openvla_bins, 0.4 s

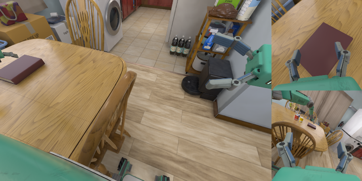R 174 -74 270, -93 -24 29, 34 -87 36, 116. L -793 -193 708, -35 -1 94, 87 -38 32, 96. Base. Head 20 50. Camera 1302, 0 -64 -77

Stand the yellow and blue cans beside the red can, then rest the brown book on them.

128 128 128 128 128 128 255 133 124 133 128 128 130 210 128 128 128 128 128
